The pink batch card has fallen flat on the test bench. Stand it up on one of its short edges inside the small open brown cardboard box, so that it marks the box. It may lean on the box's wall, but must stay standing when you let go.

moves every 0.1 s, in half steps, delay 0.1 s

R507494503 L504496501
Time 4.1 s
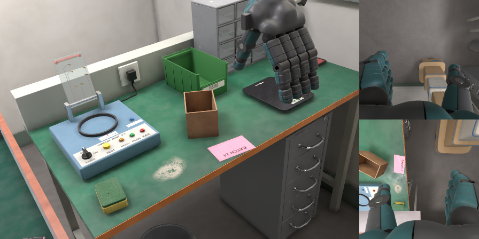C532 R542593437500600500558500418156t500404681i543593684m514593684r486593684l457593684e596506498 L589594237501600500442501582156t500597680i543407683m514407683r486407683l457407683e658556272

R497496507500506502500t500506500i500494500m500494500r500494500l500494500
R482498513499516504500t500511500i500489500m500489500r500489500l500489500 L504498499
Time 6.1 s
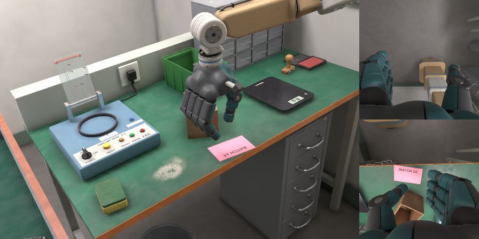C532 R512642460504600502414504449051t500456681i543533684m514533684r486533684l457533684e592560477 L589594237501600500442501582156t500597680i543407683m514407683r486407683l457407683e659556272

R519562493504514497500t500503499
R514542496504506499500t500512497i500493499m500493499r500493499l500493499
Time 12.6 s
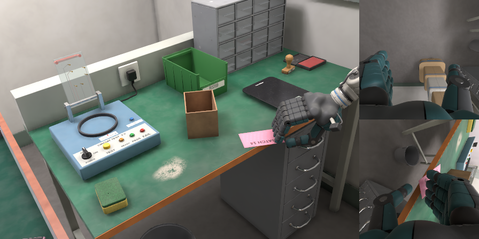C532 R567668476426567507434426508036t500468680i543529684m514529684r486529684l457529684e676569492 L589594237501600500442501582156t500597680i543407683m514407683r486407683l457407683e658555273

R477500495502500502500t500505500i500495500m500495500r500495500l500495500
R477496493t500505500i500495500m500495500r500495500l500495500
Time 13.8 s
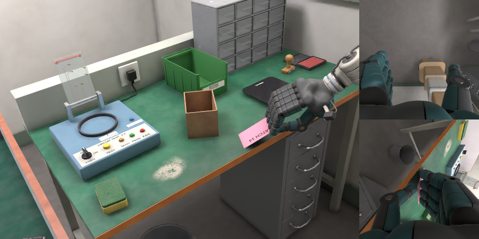C532 R559653473425566508433426496003t500483680i543512684m514512684r486512684l457512684e669562499 L589594237501600500442501582156t500597680i543407683m514407683r486407683l457407683e658555273

R490474497506496501500t500505500
R494484499t500503498i500499499m500499499r500499499l500499499
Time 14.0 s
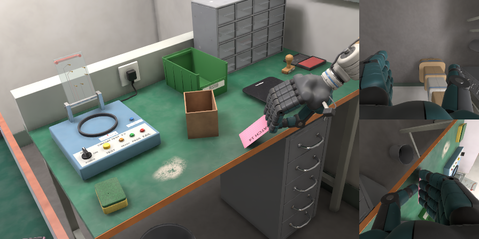C532 R558650473426566508433426493000t500484681i543509684m514509684r486509684l457509684e667560502 L589594237501600500442501582156t500597680i543407683m514407683r486407683l457407683e658555273

R500492498t500507496i500498498m500498498r500498498l500498498
Rt500510495i500497498m500497498r500497498l500497498
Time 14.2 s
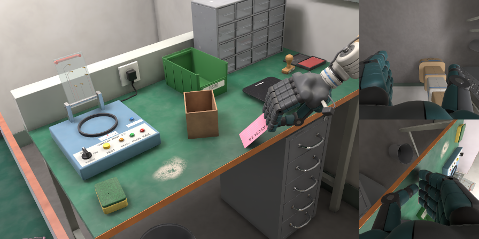C532 R557649473425566508433426491000t500485681i543510684m514510684r486510684l457510684e666559502 L589594237501600500443501582156t500597680i543407683m514407683r486407683l457407683e658555273

hold
Ri500496499m500496499r500496499l500496499
hold
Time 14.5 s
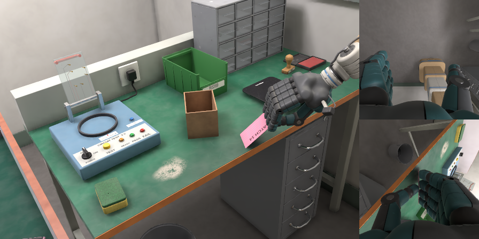C532 R557649473425566508434426492000t500486679i543509683m514509683r486509683l457509683e666559502 L589594237501600500442501582156t500597680i543407683m514407683r486407683l457407683e658555273

R502498500
Rm500496498
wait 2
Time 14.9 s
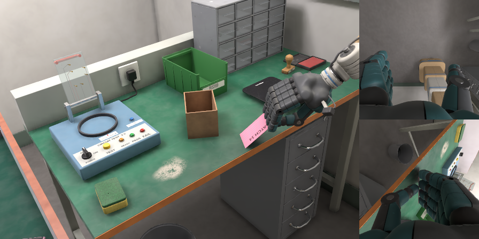C532 R557649473425566509434426492000t500486679i543509683m514509683r486509683l457509683e666559502 L589594237501600500442501582156t500597680i543407683m514407683r486407683l457407683e658555273

R495482497499500496500
R487468496501500494500
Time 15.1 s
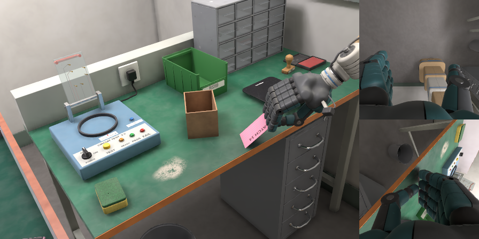C532 R557649473426566509433426492000t500486679i543509683m514509683r486509683l457509683e666559502 L589594237501600500442501582156t500597680i543407683m514407683r486407683l457407683e658555273

R479456495501502490500
R475452494502502486500
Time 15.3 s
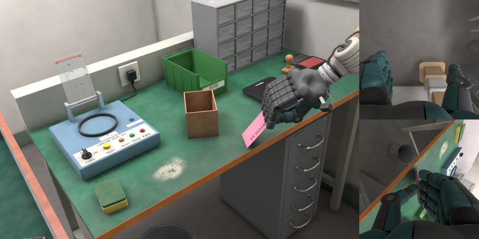C532 R555645473428568509431428492000t500486679i543509683m514509683r486509683l457509683e663556505 L589594237501600500442501582156t500597680i543407683m514407683r486407683l457407683e658555273

R473450494502502484500
R471450498502502484500
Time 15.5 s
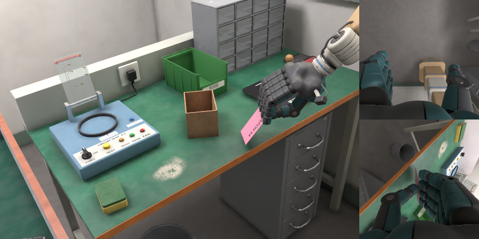C532 R552640472432572510427432492000t500486679i543509683m514509683r486509683l457509683e655550509 L589594237501600500442501582156t500597680i543407683m514407683r486407683l457407683e658555273

R472452500501502482500
R472456502503502481500
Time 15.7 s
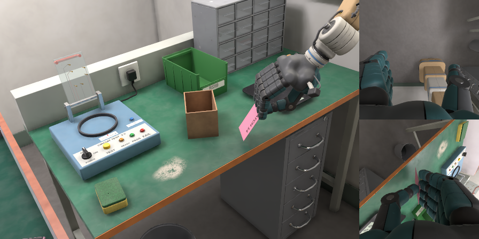C532 R548635472437577511423437492000t500486679i543509683m514509683r486509683l457509683e644542512 L589594237501600500443501582156t500597680i543407683m514407683r486407683l457407683e658555273

R470460504503502481500
R470462504501502482500
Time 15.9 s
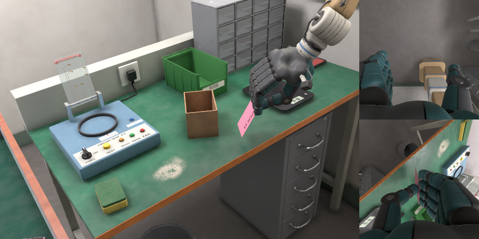C532 R545631472443581512418443492000t500486679i543509683m514509683r486509683l457509683e634532513 L589594237501600500442501582156t500597680i543407683m514407683r486407683l457407683e658555273

R471464506502502484500
R471464508502500484500
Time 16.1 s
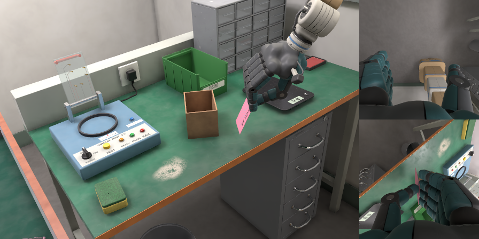C532 R542628473449585513414449493000t500486679i543509683m514509683r486509683l457509683e624523512 L589594237501600500442501582156t500597680i543407683m514407683r486407683l457407683e658556273

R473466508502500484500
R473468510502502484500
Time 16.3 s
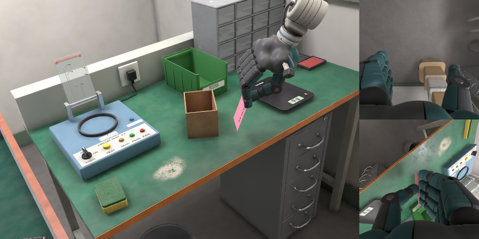C532 R538625473454588513411455493000t500486679i543509683m514509683r486509683l457509683e616514509 L589594237501600500442501582156t500597680i543407683m514407683r486407683l457407683e658556273

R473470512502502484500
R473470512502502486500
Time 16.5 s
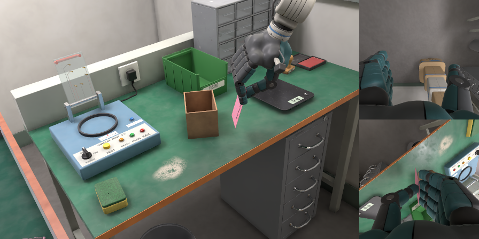C532 R535622474460590514408461493000t500486679i543509683m514509683r486509683l457509683e610508507 L589594237501600500442501582156t500597680i543407683m514407683r486407683l457407683e658556273

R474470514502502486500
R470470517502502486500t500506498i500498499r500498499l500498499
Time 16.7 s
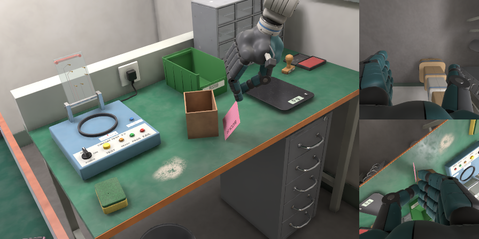C532 R531620476465593515406466494000t500490678i543507683m514507683r486507683l457507683e607506505 L589594237501600500442501582156t500597680i543407683m514407683r486407683l457407683e658556272

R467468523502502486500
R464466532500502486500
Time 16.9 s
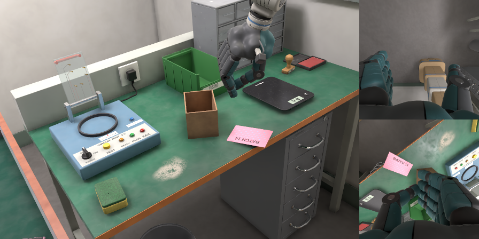C532 R527617478471594516404472494000t500490678i543507683m514507683r486507683l457507683e605507504 L589594237501600500442501582156t500597680i543407683m514407683r486407683l457407683e658556272

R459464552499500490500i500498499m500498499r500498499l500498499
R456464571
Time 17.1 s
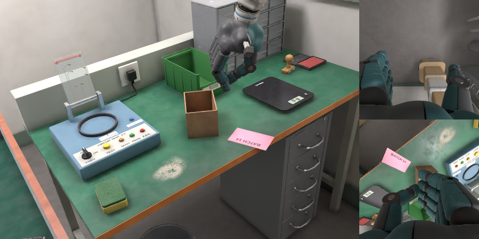C532 R522614482476596516403477495000t500490678i543507682m514507682r486507682l457507682e604509503 L589594237501600500442501582156t500597680i543407683m514407683r486407683l457407683e658556272

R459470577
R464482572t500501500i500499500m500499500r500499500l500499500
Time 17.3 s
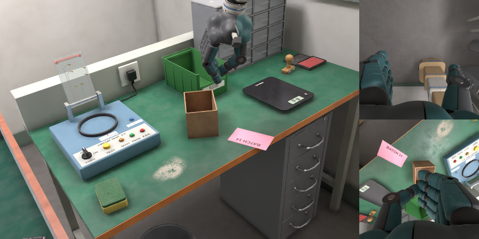C532 R517611490477596516403478495000t500490678i543507682m514507682r486507682l457507682e603508502 L589594237501600500442501582156t500597680i543407683m514407683r486407683l457407683e658556272

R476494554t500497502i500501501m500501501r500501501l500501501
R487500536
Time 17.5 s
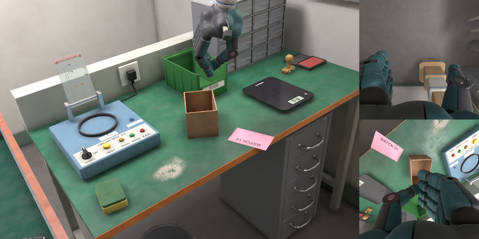C532 R513610498477596515403478495000t500490678i543507683m514507683r486507683l457507683e603511503 L589594237501600500442501582156t500597680i543407683m514407683r486407683l457407683e659556272

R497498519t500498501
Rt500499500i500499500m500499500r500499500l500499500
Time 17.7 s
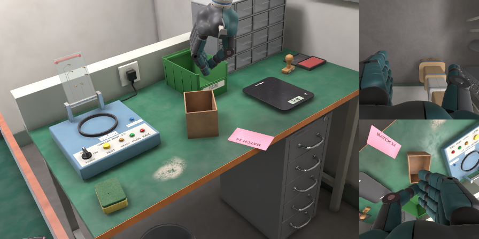C532 R511611501477596515403478495000t500489679i543508683m514508683r486508683l457508683e603515503 L589594237501600500442501582156t500597680i543407683m514407683r486407683l457407683e659556272

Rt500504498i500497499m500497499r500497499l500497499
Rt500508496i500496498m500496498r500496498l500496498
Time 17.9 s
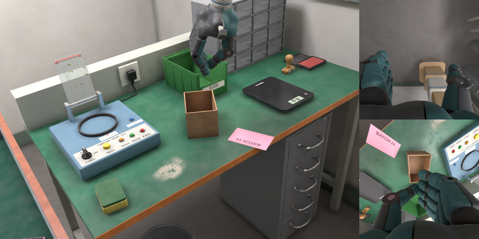C532 R511611501477596516403478495000t500488679i543508683m514508683r486508683l457508683e603515503 L589594237501600500442501582156t500597680i543407683m514407683r486407683l457407683e659556272

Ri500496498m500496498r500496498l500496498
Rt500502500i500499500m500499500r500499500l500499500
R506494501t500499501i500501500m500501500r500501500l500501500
